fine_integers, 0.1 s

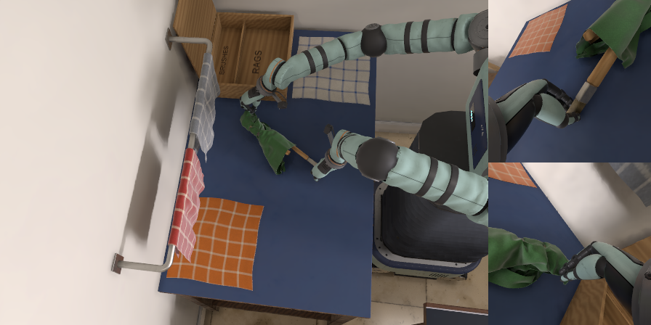R 698 -147 65, 0 0 -100, 98 18 0, 0, tips 10 33 106, 19 38 104, 5 45 107. L 461 26 20, -10 -32 -94, -66 -68 31, 5, tips 11 -29 104, 16 -48 105, 2 -46 104. Base. Camera 519 560 1364, 13 -37 -92, -99 -12 -9
69840,-14700,6483,-20150,-24059,37,0,1021,3326,10583,1905,3824,10419,483,4473,10704,46053,2594,2009,26038,-10203,322,539,1134,-2863,10424,1642,-4759,10497,203,-4566,10427,0,0,0

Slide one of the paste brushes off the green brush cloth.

69845,-14691,6518,-20150,-24064,56,0,1499,5798,9678,1556,2735,9842,435,3433,10179,45965,3897,2056,25711,-10997,157,0,994,-4860,9628,1649,-3737,10105,366,-3656,9955,2,13,2
